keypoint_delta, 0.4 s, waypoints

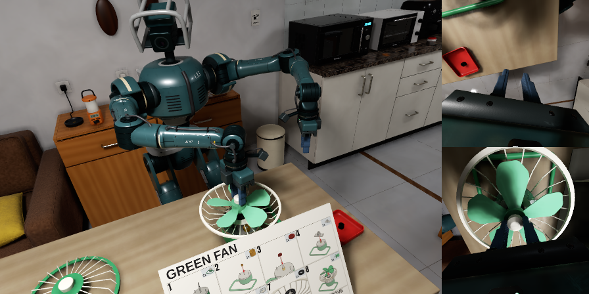R 3 590 667, 0 100 0, 51 0 -86, 30. L 257 563 885, 0 100 0, 6 0 100, 28. Base. Camera 759, -4 52 85, 100 9 0

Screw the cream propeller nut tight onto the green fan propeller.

R500501499533500477468500525 L500500500 B500500500
